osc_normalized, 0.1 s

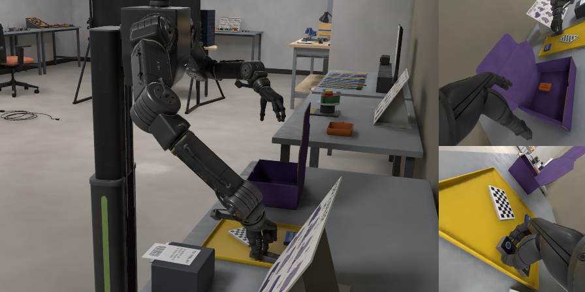R 396 -458 841, 13 -5 -99, 32 95 0, 23, tips 13 22 104, 20 58 105, 5 58 105, -8 34 53, -17 33 48. L 414 171 1048, 12 -14 -98, -66 73 -18, 81, tips 13 11 103, 20 -89 104, 5 -89 105, -8 -34 55, -18 -33 50. Base. Camera 401 -1681 1458, -9 96 -27, 99 10 2

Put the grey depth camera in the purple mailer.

[-0.001, 0.000, 0.126, 0.005, -0.004, -0.007, 0.80, 0.000, 0.000, 0.000, 0.000, 0.000, 0.000, 0.000, 0.000, 0.000, 0.000, 0.000, 0.000, 0.000, 0.000, 0.000, 0.000, 0.000, 0.000, 0.000, 0.000, 0.000, -1.00, 0.000, 0.000, 0.000, 0.000, 0.000, 0.000, 0.000, 0.000, 0.000, 0.000, 0.000, 0.000, 0.000, 0.000, 0.000, 0.000, 0.000, 0.000]
